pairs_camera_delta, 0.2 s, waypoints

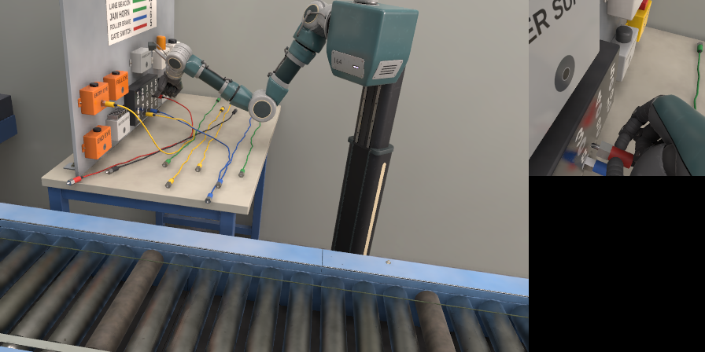R -391 -283 1714, -56 77 30, 11 -29 95, 1, tips 18 36 106, 18 59 108, 7 45 62, -10 42 56, -22 42 51. Base. Camera 1486, 9 -90 -43

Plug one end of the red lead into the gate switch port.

position x=+14 y=+3 z=-2 grip=-1 thumb thumb_x=+4 thumb_y=+28 thumb_z=-22 index index_x=+7 index_y=-29 index_z=-25 middle middle_x=+0 middle_y=+0 middle_z=+0 ring ring_x=+0 ring_y=+0 ring_z=+0 little little_x=+1 little_y=+0 little_z=+0 | base forward=+0 left=+0 turn_left=+0.0
